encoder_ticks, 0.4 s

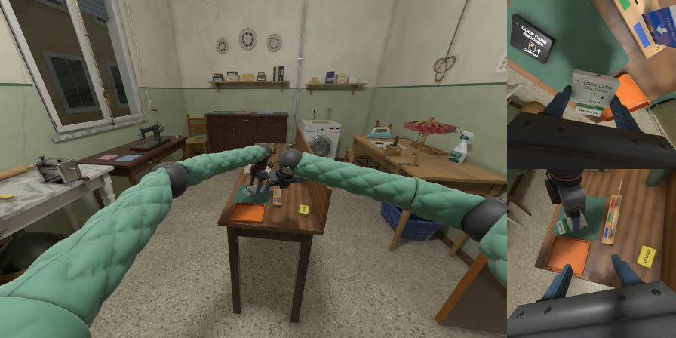R joints 86 32 -82 104 59 -72 51, 864 8 987, 55 24 -80, 40 -92 0, 72. L joints 90 14 -94 50 87 -100 -20, 1011 123 889, -14 22 -97, -83 -56 0, 70. Torso joints 587. Camera 159 11 1381, 91 12 -40, 13 -99 0
3025,2415,1116,3237,2725,1226,2626,72,3070,2212,973,2622,3039,911,1821,70,587

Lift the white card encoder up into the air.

3016,2402,1117,3235,2700,1253,2625,72,3062,2230,1002,2648,3067,884,2031,61,588
